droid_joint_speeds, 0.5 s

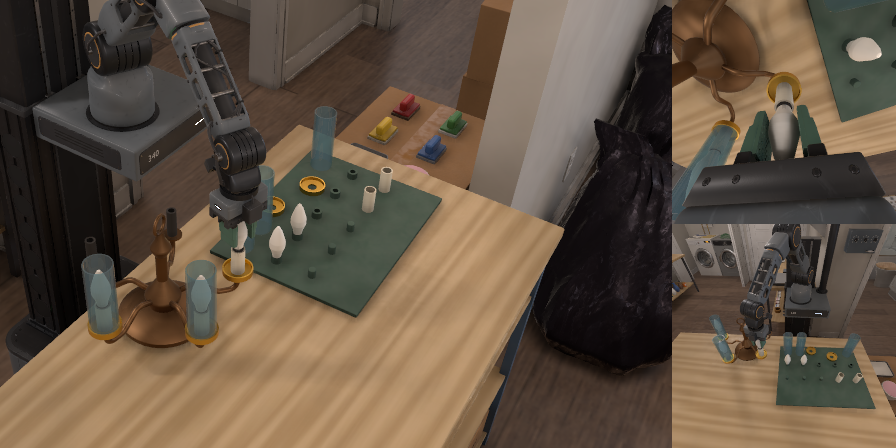R joints 25 36 94 0 49 170, 508 -208 184, 0 0 -100, 26 96 0, 32. Torso joints 588. Base. Camera 1190 -1239 1259, -33 69 -64, 87 49 9

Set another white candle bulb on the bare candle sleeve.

[0.00, 0.00, 0.00, 0.00, 0.00, 0.01, 0.49, 0.000, 0.000, 0.000, 0.000]
